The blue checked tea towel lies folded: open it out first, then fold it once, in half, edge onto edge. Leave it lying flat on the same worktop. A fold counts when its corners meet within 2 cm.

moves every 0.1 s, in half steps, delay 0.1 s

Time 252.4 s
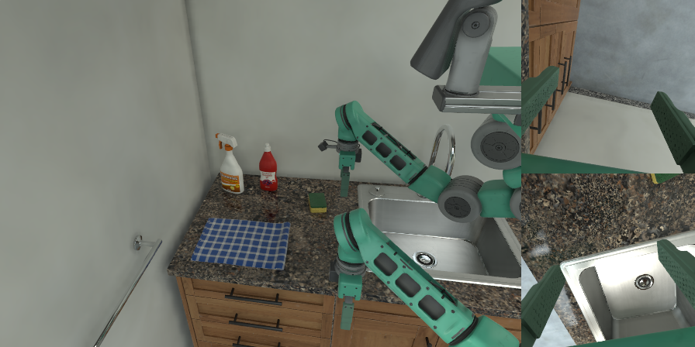C533 R562675498500600500520500598104e626648439 L542692392500600500480500402104e603653324

hold
B500496500
B501485500
B501470500
B501456501
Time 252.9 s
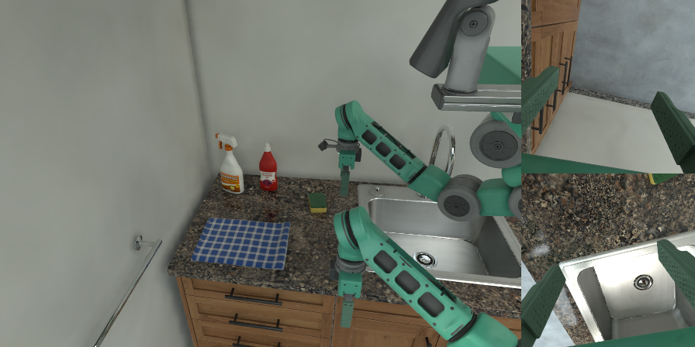C533 R562675503500600500520500598104e627648444 L542692397500600500480500402104e604653329

B502446501
B502440501
B502438500
B502442500
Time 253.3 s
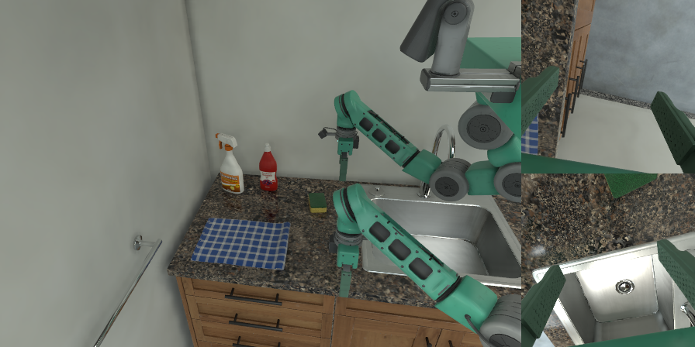C533 R566675524500600500519500598104e630648462 L546692418500600500480500402104e607653347

B502451500
B502463501
B501476501
hold
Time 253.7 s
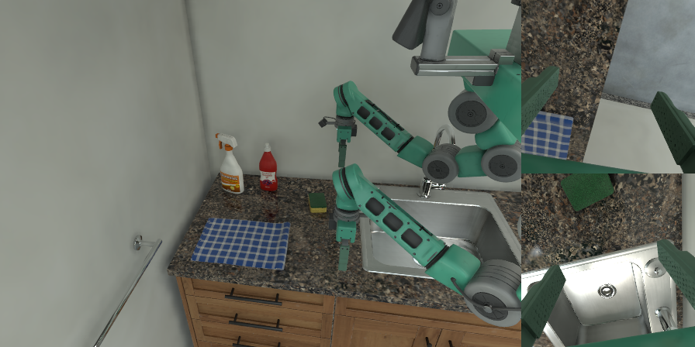C533 R569675545500600500519500598104e633648485 L549692438500600500480500402104e611653370

hold
hold
hold
hold
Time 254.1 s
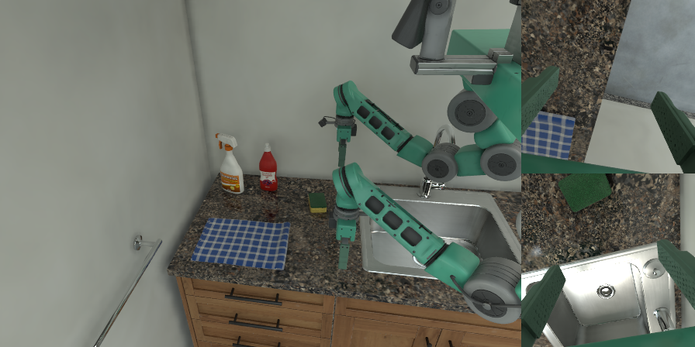C533 R569675544500600500519500598104e634648485 L549692438500600500480500402104e611653370

hold
hold
hold
L501500504502500499500
L502502509504498499500
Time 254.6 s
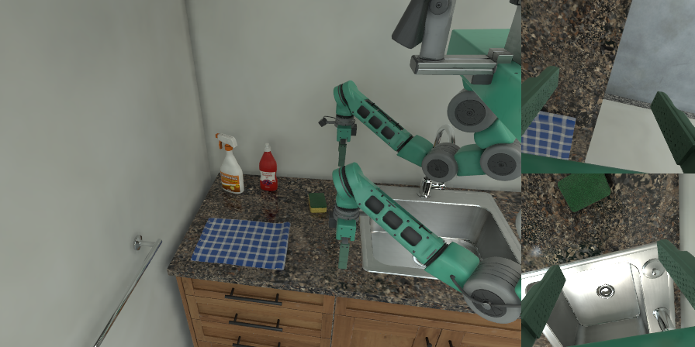C533 R569675544500600500519500598104e634648485 L549692438500600500480500402104e611653370

L504502515506498498500
L506502521509496498500
L506502528510496497500
L507502535513494497500
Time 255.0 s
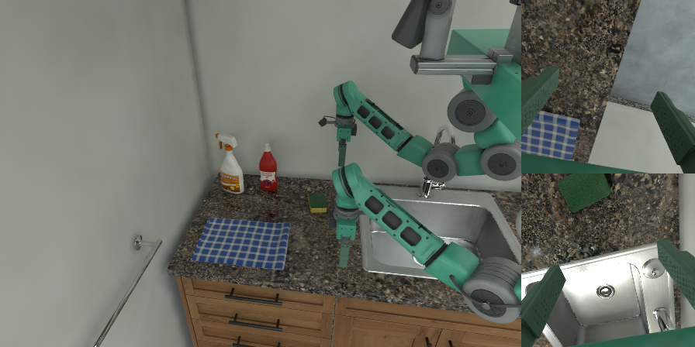C533 R569675544500600500519500598104e634648485 L550693441501600505483505402104e611654370

L506502541516494495500
L508500547519494495500
L509500551521492494500
L508496560524490495500
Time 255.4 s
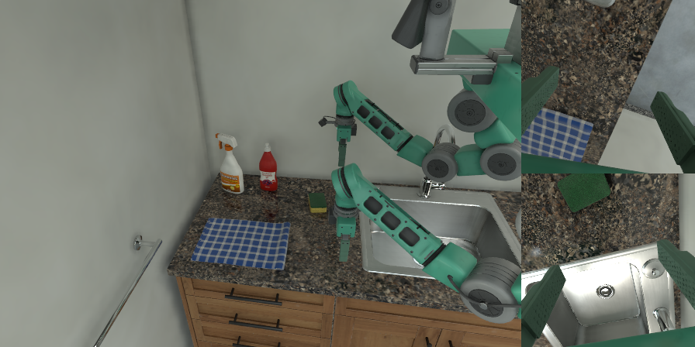C533 R569675544500600500519500598104e634648485 L552693450504599516487517402104e610655371

L507496565527490492500e498502504
L506492571528488494500e498500504
L506486574530488492500e498500504
L504482578532486493500e496504505
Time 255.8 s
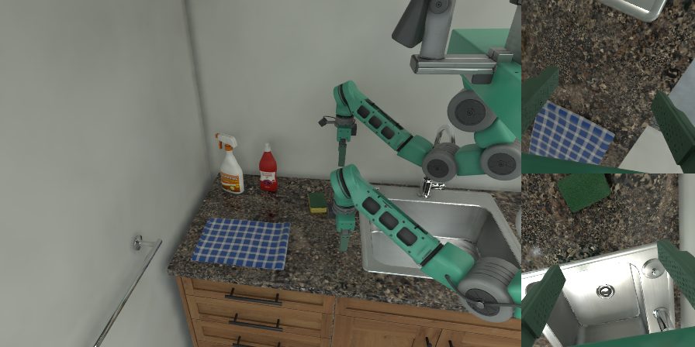C533 R569675544500600500519500598104e634648485 L553692463506594534496534406104e609655372

L502478582535486490500
L497472585537484492500
L493464586540484492500
L489458584540482492500
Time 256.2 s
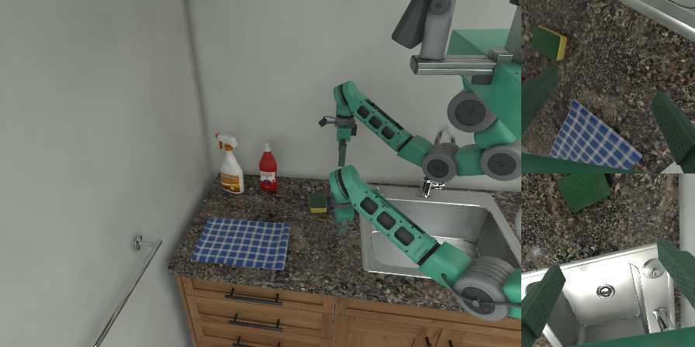C533 R569675544500600500519500598104e634648485 L553688477507585553506553415104e609656374

L483452583542480493500
L478446580544478492500
L474440578547478492500e496506505
L468432573547476492500e496502508
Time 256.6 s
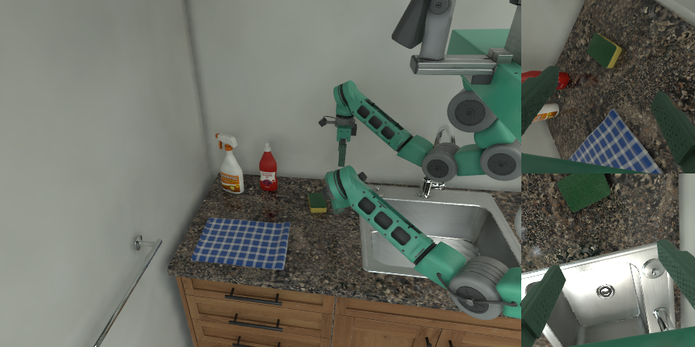C533 R569675544500600500519500598104e634648485 L550677496502563578521576438104e607658376

L460426569547474492500e495502509
L453420561548472493500
L448416550550472492500
L442412539550470492500
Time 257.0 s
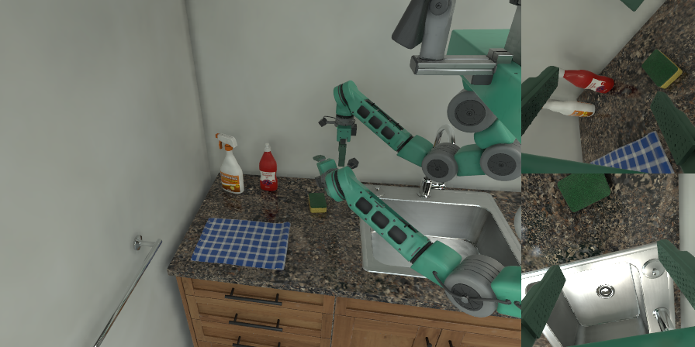C533 R569675544500600500519500598104e634648485 L542662509489536593534589470104e606659378

L435408527552468493500
L431404515552466493500
L427406500552466493500
L423404488551464494500
